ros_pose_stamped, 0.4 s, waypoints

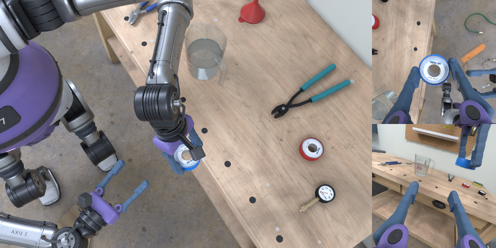R 485 237 103, -31 95 0, 95 31 0, 67. L 534 369 187, 29 13 -95, 40 -92 0, 63. Camera 743 234 984, -32 20 -93, 53 85 0
right_pose: {position: {x: 0.4850, y: 0.2368, z: 0.1034}, orientation: {x: -0.415, y: -0.572, z: -0.414, w: 0.574}}
right_gripper: {position: 0.0669}
left_pose: {position: {x: 0.5340, y: 0.3694, z: 0.1874}, orientation: {x: -0.966, y: -0.203, z: -0.158, w: 0.033}}
left_gripper: {position: 0.0631}

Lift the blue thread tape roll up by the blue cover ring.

right_pose: {position: {x: 0.4777, y: 0.2591, z: 0.1050}, orientation: {x: -0.416, y: -0.571, z: -0.415, w: 0.573}}
left_pose: {position: {x: 0.4917, y: 0.2839, z: 0.1882}, orientation: {x: -0.967, y: -0.201, z: -0.157, w: 0.031}}
left_gripper: {position: 0.0503}
